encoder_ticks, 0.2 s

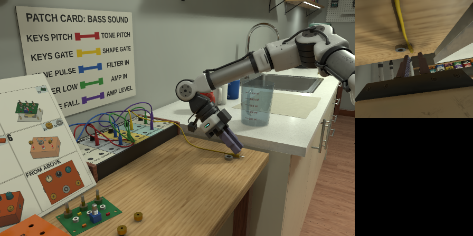R joints 62 109 -115 91 121 -110 14, 601 -220 1, -70 -8 -71, 11 -99 0, 23. Torso joints 616. Base. Camera 339 546 342, 50 -81 -30, -85 -52 0
2749,3291,742,3079,3429,793,2206,23,616,0,0,2048

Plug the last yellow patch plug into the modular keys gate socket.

2754,3283,732,3090,3420,808,2210,23,616,0,0,2048
